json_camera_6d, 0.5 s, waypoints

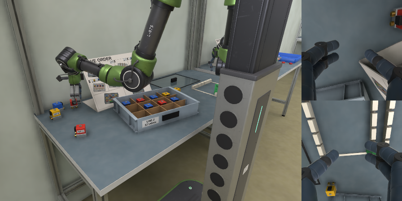R 451 -211 1364, 0 91 41, 69 30 -66, 44, tips 0 -31 146, 12 30 147, -12 30 147. L -373 -9 1021, 0 91 41, -12 -40 91, 43, tips 0 31 146, 12 -29 147, -12 -29 146. Base. Camera 512, 1 -91 -41
{"right": {"position": [0.451, -0.211, 1.364], "rotation": [0.726, -0.276, 0.630, 0.688, 0.298, -0.662], "gripper": 0.044, "thumb": [0.000, -0.031, 0.146], "index": [0.012, 0.030, 0.147], "middle": [-0.012, 0.030, 0.147]}, "left": {"position": [-0.373, -0.009, 1.021], "rotation": [-0.992, 0.049, -0.113, -0.123, -0.404, 0.906], "gripper": 0.043, "thumb": [0.000, 0.031, 0.146], "index": [0.012, -0.029, 0.147], "middle": [-0.012, -0.029, 0.146]}, "base": [0.000, 0.000, 0.000]}

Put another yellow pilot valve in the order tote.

{"right": {"position": [0.450, -0.211, 1.364], "rotation": [0.726, -0.277, 0.630, 0.688, 0.298, -0.662], "gripper": 0.043, "thumb": [0.000, -0.030, 0.146], "index": [0.012, 0.030, 0.147], "middle": [-0.012, 0.029, 0.147]}, "left": {"position": [-0.500, -0.001, 0.999], "rotation": [-0.960, 0.107, -0.257, -0.278, -0.393, 0.877], "gripper": 0.043, "thumb": [0.000, 0.030, 0.145], "index": [0.012, -0.029, 0.147], "middle": [-0.012, -0.029, 0.146]}, "base": [0.000, 0.000, 0.000]}
